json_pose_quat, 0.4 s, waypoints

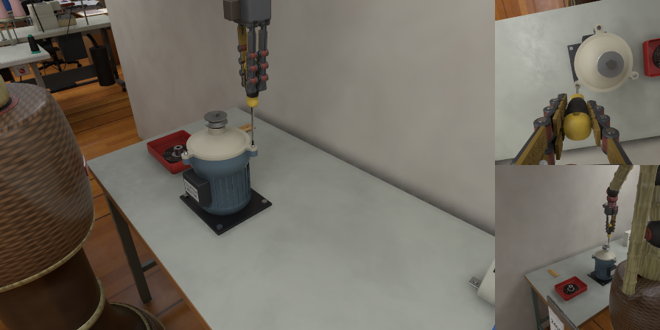R 583 -149 363, -1 0 -100, -10 100 0, 31. Base. Camera 278 -806 623, 33 76 -55, 90 -43 -5
{"arm": {"position": [0.583, -0.149, 0.363], "rotation": [0.004, 0.048, -0.999, 0.000], "gripper": 0.031}, "base": [0.000, 0.000, 0.000]}

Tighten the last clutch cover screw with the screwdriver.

{"arm": {"position": [0.581, -0.147, 0.377], "rotation": [0.003, 0.387, -0.922, -0.001], "gripper": 0.000}}
